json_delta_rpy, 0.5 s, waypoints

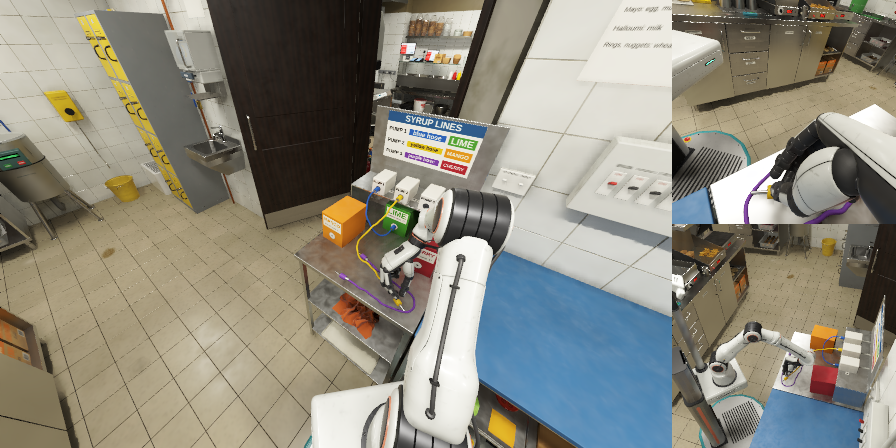R 467 -152 64, -39 -9 -92, 11 98 -14, 0, tips 21 56 176, 34 78 178, 9 76 178, -14 57 94, -30 55 85. Base. Camera 26 144 795, 76 -10 -64, -14 -99 0

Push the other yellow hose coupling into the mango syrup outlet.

{"arm": {"position": {"x": 6.6, "y": 1.6, "z": 1.4}, "rotation": {"roll": 1.3, "pitch": -1.6, "yaw": 1.8}, "grip": 0.37, "thumb": {"thumb_x": 0.0, "thumb_y": -28.2, "thumb_z": 0.1}, "index": {"index_x": 0.0, "index_y": 27.8, "index_z": -0.1}, "middle": {"middle_x": 0.0, "middle_y": 29.9, "middle_z": -0.2}, "ring": {"ring_x": 0.0, "ring_y": 0.0, "ring_z": 0.2}, "little": {"little_x": 0.5, "little_y": -0.1, "little_z": 0.3}}}
